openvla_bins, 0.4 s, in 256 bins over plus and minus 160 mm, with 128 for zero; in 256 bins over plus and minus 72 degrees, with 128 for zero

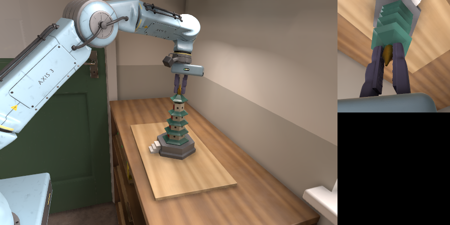R 31 -78 766, -12 98 16, -96 -16 25, 13. Camera 464, 6 -92 -39

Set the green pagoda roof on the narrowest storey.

128 131 129 128 128 128 0
